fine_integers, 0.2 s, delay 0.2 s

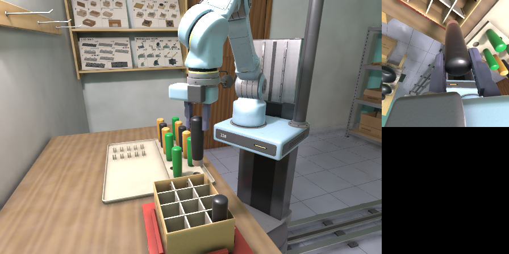R 613 204 254, 0 0 -100, 26 -97 0, 30. Camera 996 536 427, -68 -66 -33, -69 72 -2
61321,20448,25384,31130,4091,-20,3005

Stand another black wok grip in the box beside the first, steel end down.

64593,27072,22356,31145,4095,31,2427
